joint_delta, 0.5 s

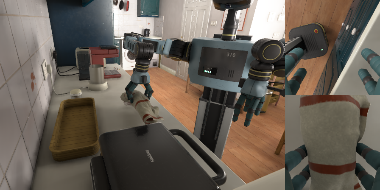R joints 117 76 -113 130 -88 89 87, 383 -285 106, 8 -5 -100, -82 56 -10, 62, tips 19 -37 131, 19 41 131, -19 40 131, -19 -36 131. L joints 134 49 -119 130 -64 78 57, 348 151 152, 0 0 -100, 97 -24 -1, 88, tips 19 52 131, 19 -52 131, -19 -52 131, -19 52 131. Torso joints 719. Base. Camera 985 122 442, -77 -49 -40, -55 84 3

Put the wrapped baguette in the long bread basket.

R511425503255532508331486t500509499i500484498m500485498r500517498 L500500500500500500500501t500500500i500500500m500500500r500500500
